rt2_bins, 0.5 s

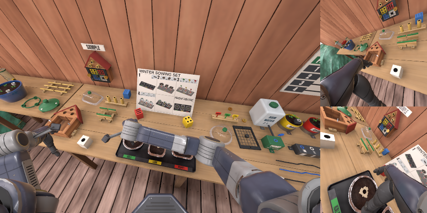R 446 167 936, 0 0 -100, 92 39 0, 96, tips 15 -13 123, 24 106 124, 7 107 125, -10 41 71, -22 39 63. L 361 480 1013, 0 0 -100, -83 -57 0, 96, tips 15 20 119, 21 -112 121, 4 -114 121, -13 -115 117, -29 -112 97. Base. Head 0 49. Camera 111 2 1548, 66 0 -75, 0 -100 0

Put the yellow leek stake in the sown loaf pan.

0 138 82 129 127 128 118 55 128 141 129 128 117 129 128 115 128 128 127 125 129 128 126 128 128 128 128 128 128 0 128 128 128 128 128 128 128 128 128 128 128 128 128 128 128 128 128 128 128 128
